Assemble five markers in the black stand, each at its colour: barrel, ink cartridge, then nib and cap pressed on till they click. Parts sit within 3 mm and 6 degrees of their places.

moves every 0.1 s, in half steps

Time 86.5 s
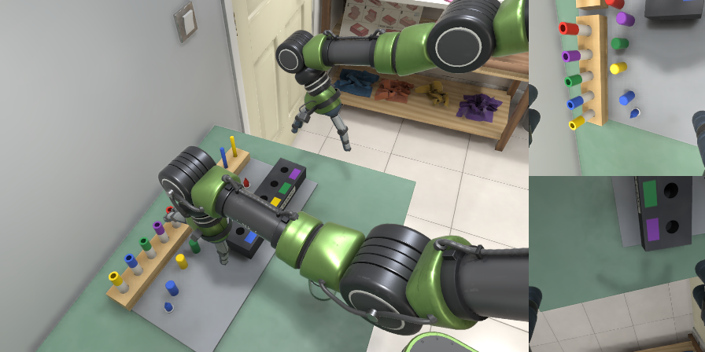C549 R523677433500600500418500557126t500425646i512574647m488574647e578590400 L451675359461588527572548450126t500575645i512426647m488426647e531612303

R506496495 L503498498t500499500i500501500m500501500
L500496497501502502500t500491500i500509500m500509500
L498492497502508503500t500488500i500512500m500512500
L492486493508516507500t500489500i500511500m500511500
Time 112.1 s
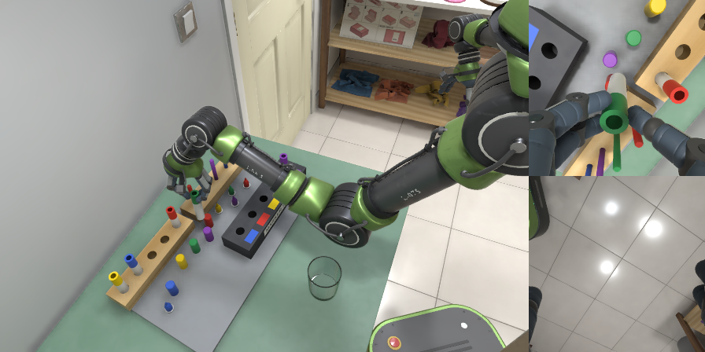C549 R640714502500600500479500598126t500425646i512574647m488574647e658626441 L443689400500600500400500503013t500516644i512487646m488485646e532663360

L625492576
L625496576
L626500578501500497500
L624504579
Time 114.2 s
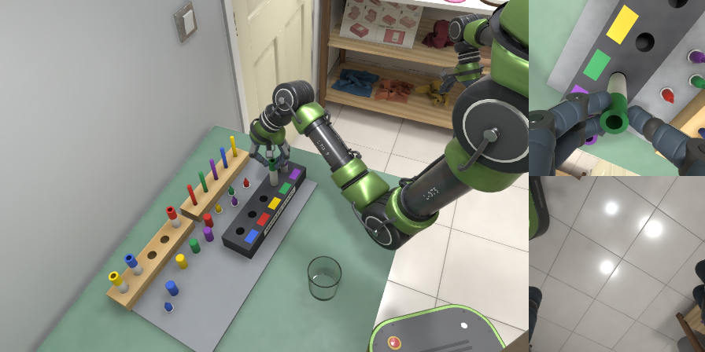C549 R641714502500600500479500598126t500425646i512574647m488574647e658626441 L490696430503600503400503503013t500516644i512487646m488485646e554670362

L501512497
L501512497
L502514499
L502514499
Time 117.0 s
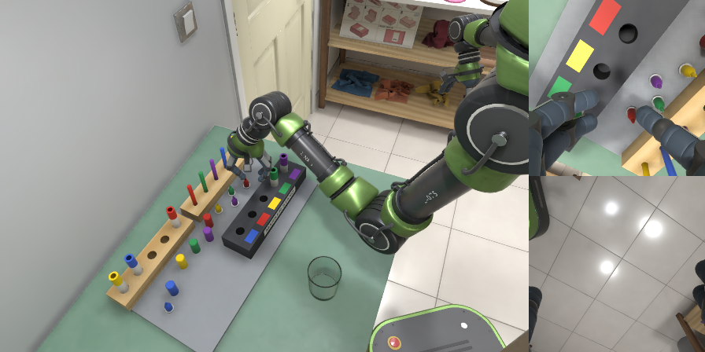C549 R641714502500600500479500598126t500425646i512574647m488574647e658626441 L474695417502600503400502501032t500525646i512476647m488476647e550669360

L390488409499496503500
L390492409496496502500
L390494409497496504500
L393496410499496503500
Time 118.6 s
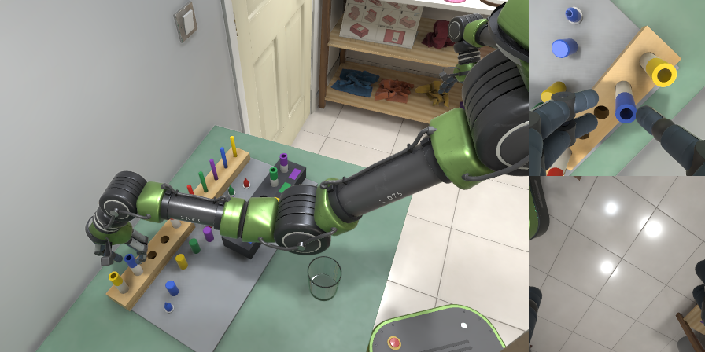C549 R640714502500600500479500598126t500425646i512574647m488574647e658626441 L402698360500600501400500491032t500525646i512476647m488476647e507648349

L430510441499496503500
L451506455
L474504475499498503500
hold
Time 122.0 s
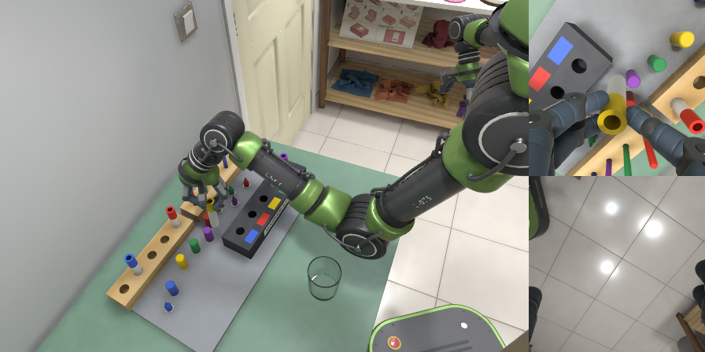C549 R640714502500600500479500598126t500425646i512574647m488574647e658626441 L453688393500600500401500490013t500515645i512485647m488484647e540667356

L613504593501500497500
L611508590500500496500
L604514584
L594518576
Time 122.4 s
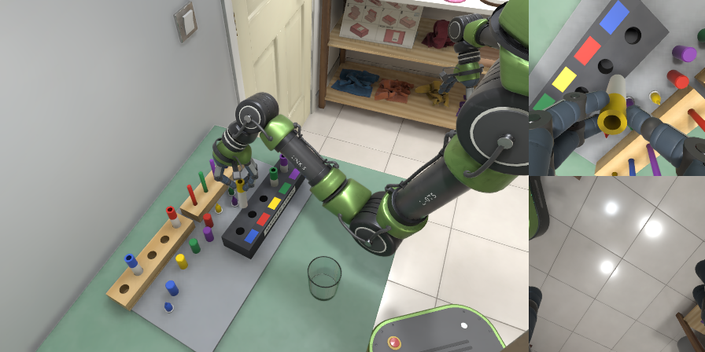C549 R640714502500600500479500598126t500425646i512574647m488574647e658626441 L471690408501600500401501490013t500515645i512485647m488484647e548669359

L574520559
L554520540
L533514522
hold
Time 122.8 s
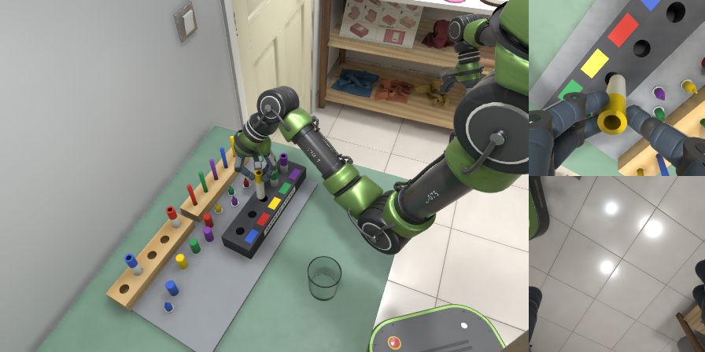C549 R641714502500600500479500598126t500425646i512574647m488574647e658626441 L481693416502600500401502490013t500515645i512485647m488484647e552670359

hold
hold
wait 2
L500502496501500497500t500491497m500510496
L500508496503500496500
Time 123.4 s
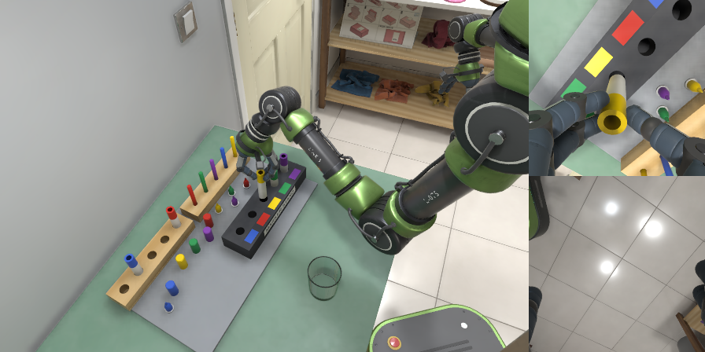C549 R641714502500600500479500598126t500425646i512574647m488574647e658626441 L482694417503600500401503490013t500515645i512485647m488484647e552670359

L502512495503500496500
L502512495
L503512496
L501512497
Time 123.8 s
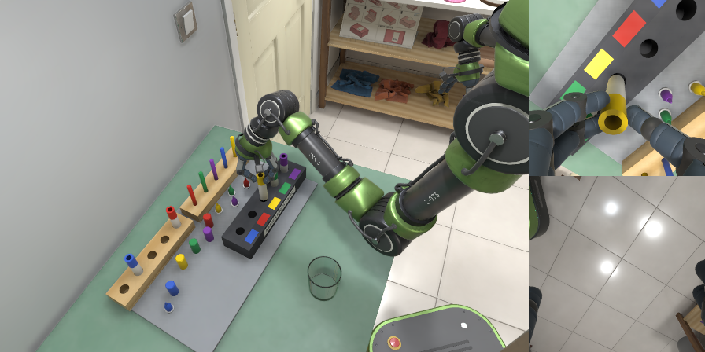C549 R640714502500600500479500598126t500425646i512574647m488574647e658626441 L481696416504600501401504490013t500515645i512485647m488485646e552670359

L502514499
L502514499
L502514499
L501514497
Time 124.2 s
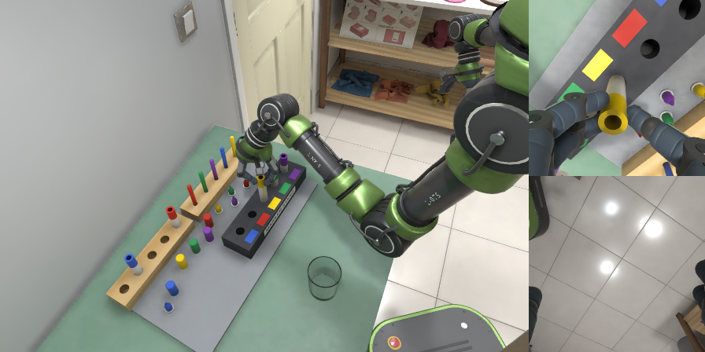C549 R641714502500600500479500598126t500425646i512574647m488574647e658626441 L481698417504600501401504490013t500515645i512485647m488485646e553670358

L501512497
L501512497
L502512499
L502514499
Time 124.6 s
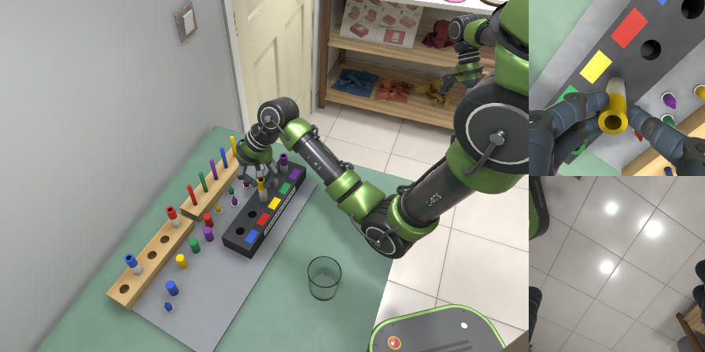C549 R641714502500600500479500598126t500425646i512574647m488574647e658626441 L481701416504600501401504490013t500515645i512485647m488485646e553670358

L502514499
L502514499
L502512499
L504512498
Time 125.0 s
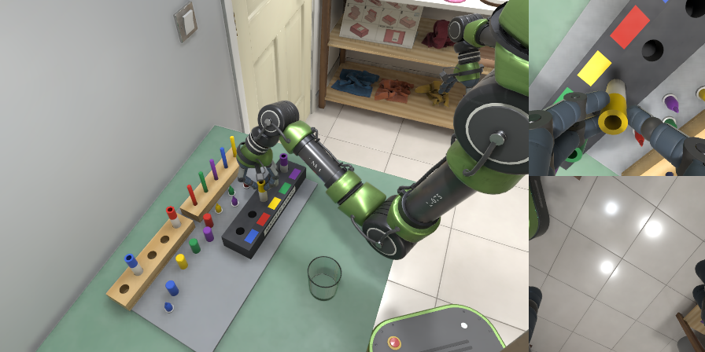C549 R641714502500600500479500598126t500425646i512574647m488574647e658626441 L481703417504600501401504490013t500515645i512485647m488485646e554671357

L503512496t500495499i500504499m500505499
L503514496t500501500i500501500m500501500
L501512497t500501500i500498500m500498500
Lt500503500i500497500m500497500
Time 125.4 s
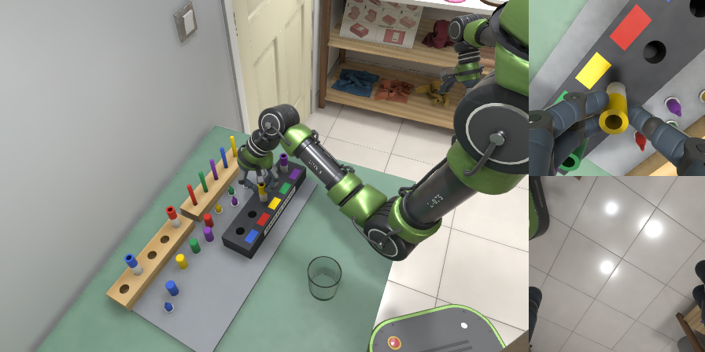C549 R641714502500600500479500598126t500425646i512574647m488574647e658626441 L481706416504600501401504490015t500517646i512485647m488484647e554671356

Lt500503500i500496500m500496500
Lt500508500i500491500m500492500
Li500493500m500494500
hold
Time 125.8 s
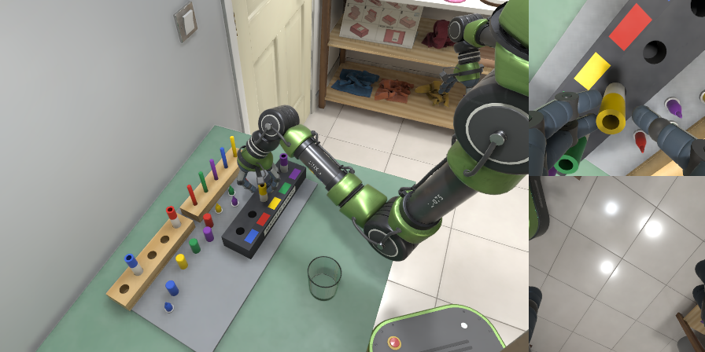C549 R641714502500600500479500598126t500425646i512574647m488574647e658626441 L481706416504600501401504490029t500523646i512477647m488477647e554671356

hold
L502486499t500501500
L499472498
L479456493
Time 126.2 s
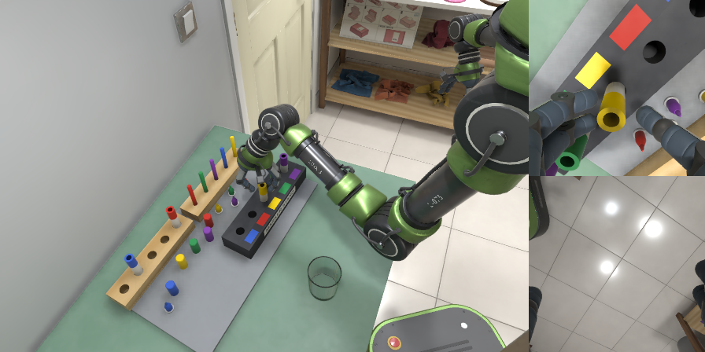C549 R641714502500600500479500598126t500425646i512574647m488574647e658626441 L481705416504600501401504490032t500525646i512476647m488476647e554671357

L453452486501500502500
L419456476499500503500
L393468468500500504500
L375480464498500505500
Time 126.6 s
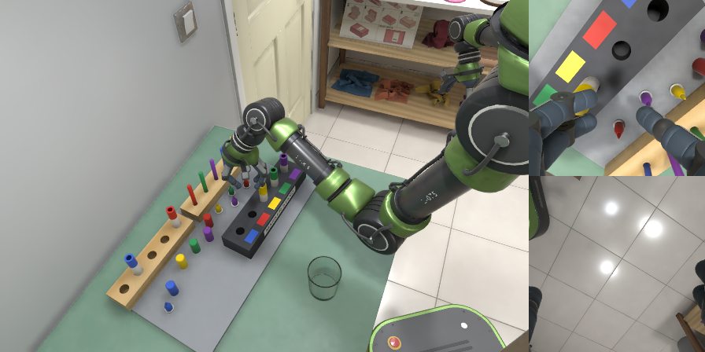C549 R641714502500600500479500598126t500425646i512574647m488574647e658626441 L471698414503600501401503490032t500525646i512476647m488476647e548669360

L369488460
L366494459
L366496459500500504500
L367500461
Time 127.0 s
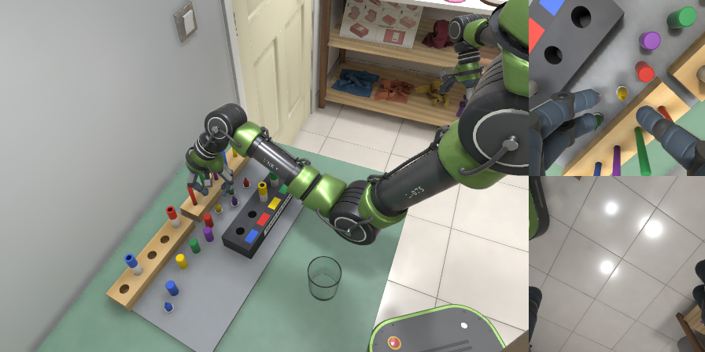C549 R640714502500600500479500598126t500425646i512574647m488574647e658626441 L449697408502600500401502490032t500525646i512476647m488476647e535663363

L370504462499500507500
L379508464
L392510467
L418508474500500504500
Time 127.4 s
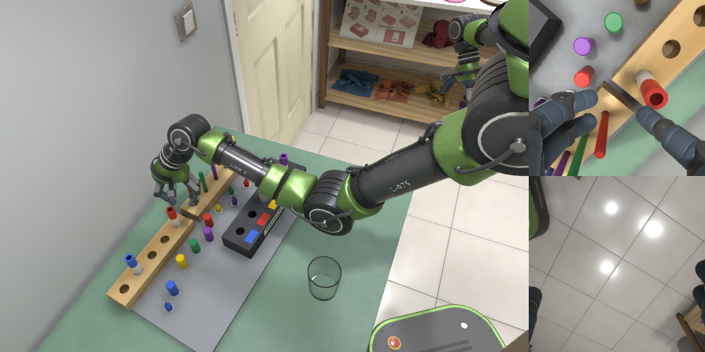C549 R640714502500600500479500598126t500425646i512574647m488574647e658626441 L428699402500600500401500490033t500525646i512476647m488476647e522656364

L442506482
L468504489
hold
hold
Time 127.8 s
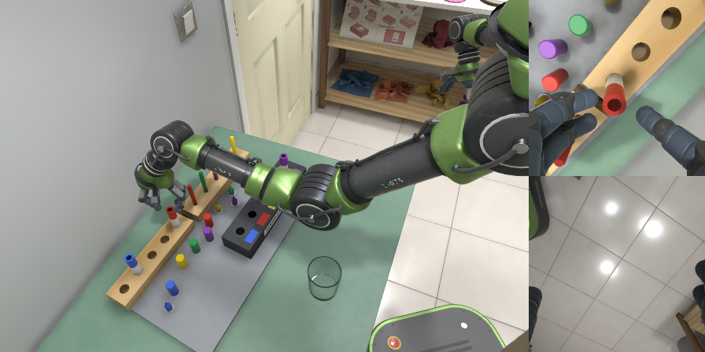C549 R640714502500600500479500598126t500425646i512574647m488574647e658626441 L420700400499600500401499490033t500525646i512476647m488476647e517652364

hold
hold
L504512498
L504526498
L504534498
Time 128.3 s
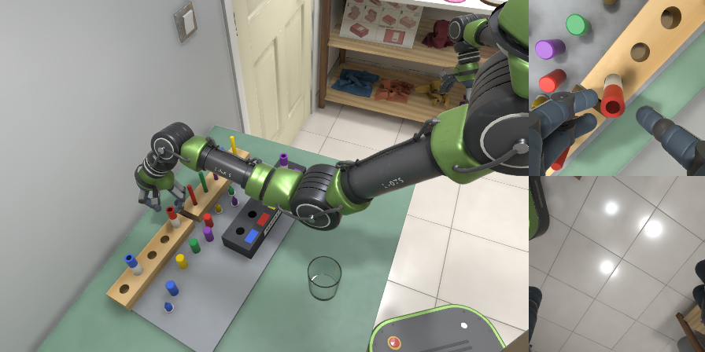C549 R640714502500600500479500598126t500425646i512574647m488574647e658626441 L420702400498600500401498490033t500525646i512476647m488476647e517652364

L504532498t500496500i500505500m500505500
L502522499t500495500i500506500
L502512499t500495500m500505500
Lt500495500i500506500m500505500
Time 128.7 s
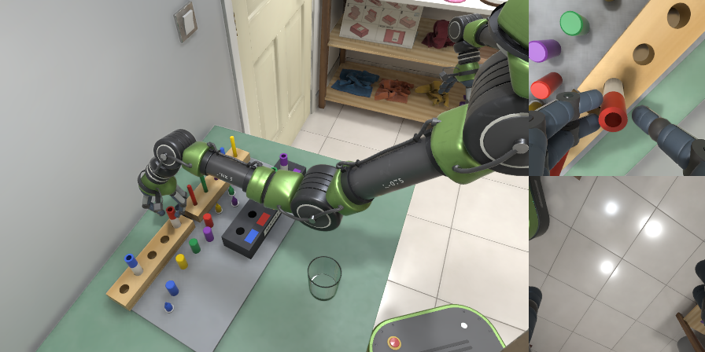C549 R640714502500600500479500598126t500425646i512574647m488574647e658626441 L420706400499600500401499490024t500521646i512480647m488480647e517653364

L504496498t500495500i500506500m500505500
L504484498t500495500i500506500m500505500
L504470498t500495500i500506500m500505500
L506446499t500499499i500502499m500501499
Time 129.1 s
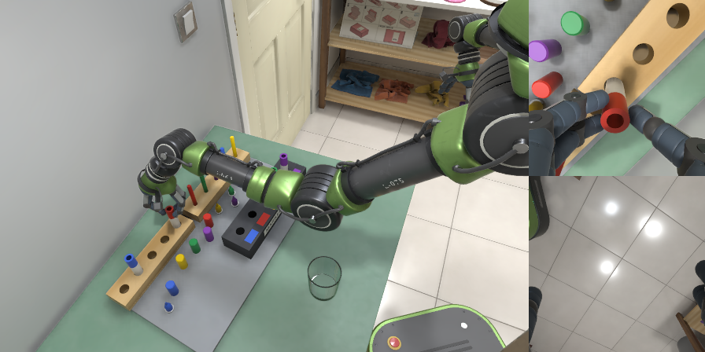C549 R640714502500600500479500598126t500425646i512574647m488574647e658626441 L420705400498600500401498490015t500517646i512485648m488484647e517653364

L515426499t500495498i500505498m500504498
L547422501t500491496i500507496m500507497
L582430504501500497500t500488495i500509496m500508497
L612446505
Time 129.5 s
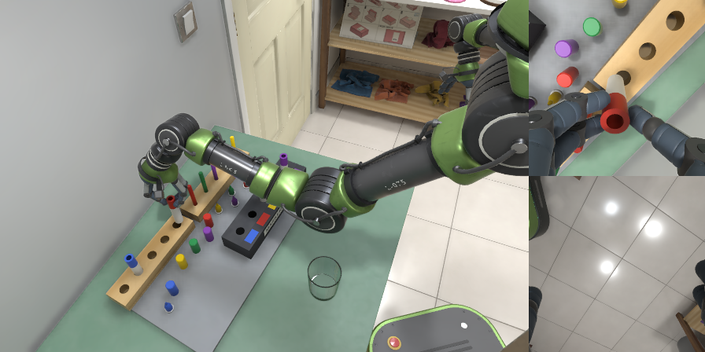C549 R640714502500600500479500598126t500425646i512574647m488574647e658626441 L426694400498600500401498490013t500516645i512486646m488485646e521655364

L626460507500500496500t500490496
L633474508
L636484509500500496500
L636494509500500496500
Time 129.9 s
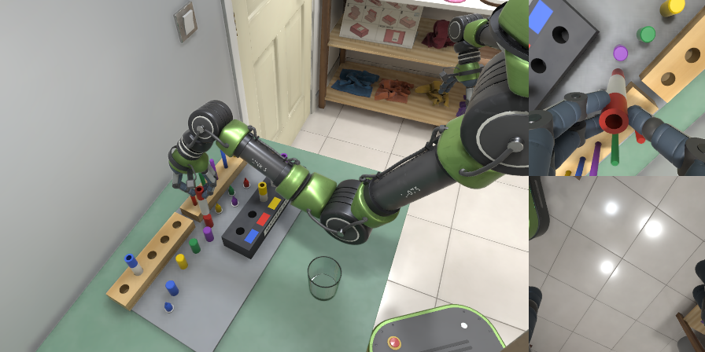C549 R641714502500600500479500598126t500425646i512574647m488574647e658626441 L446689402500600500401500490013t500516645i512486647m488485646e533663361

L635504507
L624514508500500496500
L608522507
L582524504
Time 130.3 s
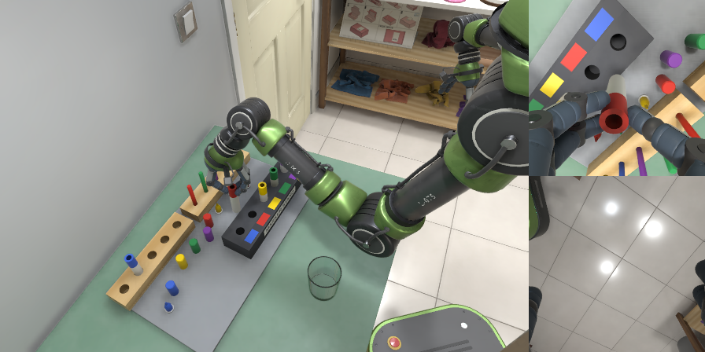C549 R641714502500600500479500598126t500425646i512574647m488574647e658626441 L466690403501600500401501490013t500516645i512486647m488485646e547669357

L556522501
L533514499
hold
L506502499501500497500
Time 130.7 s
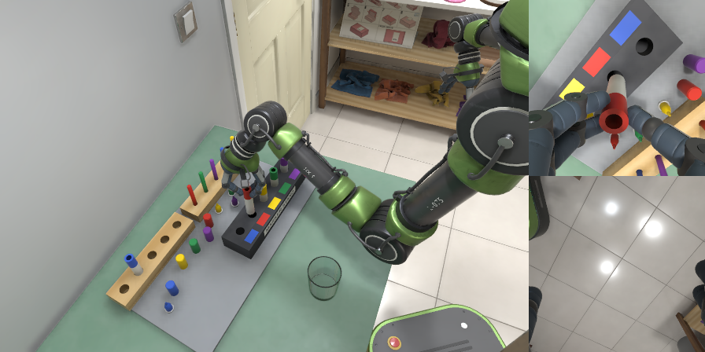C549 R641714502500600500479500598126t500425646i512574647m488574647e658626441 L473693404502600500401502490013t500516645i512486647m488485646e552671355

hold
hold
hold
L501500497
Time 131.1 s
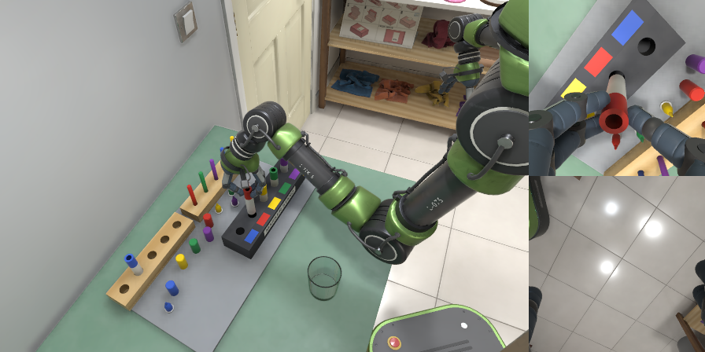C549 R640714502500600500479500598126t500425646i512574647m488574647e658626441 L474693404503600501401503490013t500516645i512486647m488485646e551671355

L503504496
L504508496
L505512497
L504514498
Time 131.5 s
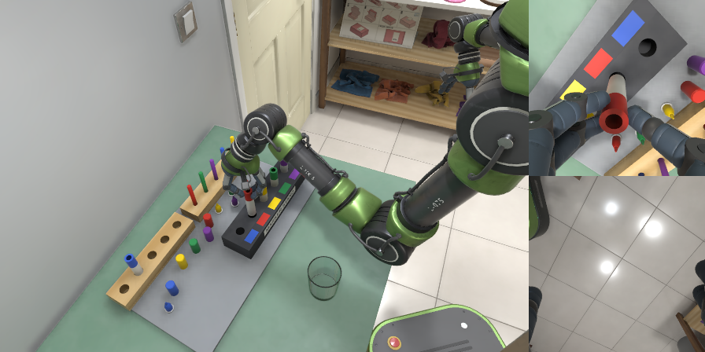C549 R641714502500600500479500598126t500425646i512574647m488574647e658626441 L474695404503600501401503490013t500516645i512486647m488485646e552671354

L504514498
L503514496
L501512497
L502512499
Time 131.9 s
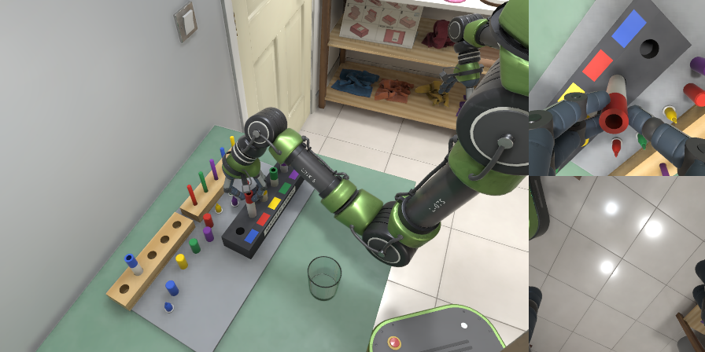C549 R641714502500600500479500598126t500425646i512574647m488574647e658626441 L474698403503600501401503490013t500516645i512486647m488485646e553671354

L502512499
L502514499
L502514499
L501514497499500503500
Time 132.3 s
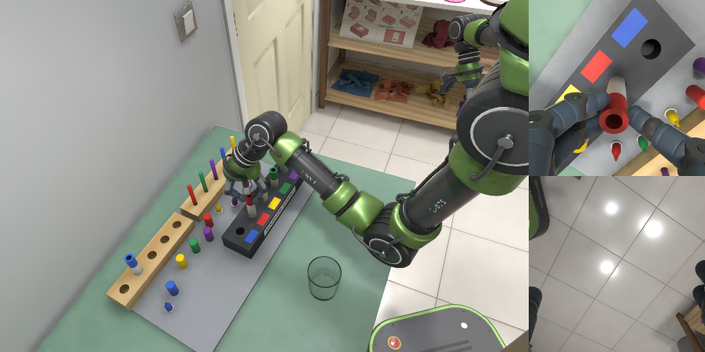C549 R641714502500600500479500598126t500425646i512574647m488574647e658626441 L474700404503600501401503490013t500516645i512486647m488485646e553671353

L501512497
L503512496
L504512498
L504514498
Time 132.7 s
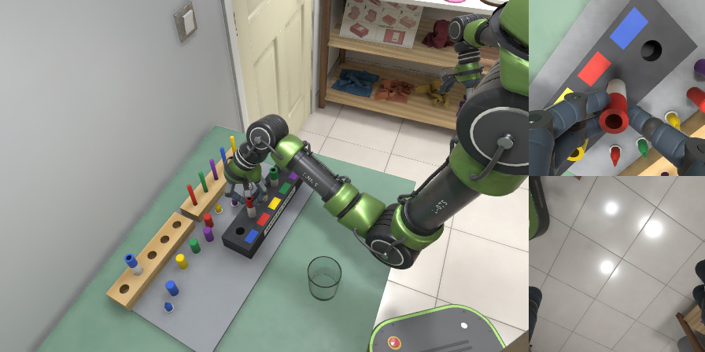C549 R641714502500600500479500598126t500425646i512574647m488574647e658626441 L474702403502600500401502490013t500516645i512486647m488485646e554671352

L502514499
L502514499t500494498i500507498m500506498
L502514499t500498499i500502499m500502499
L502512499t500501500i500499500m500499500
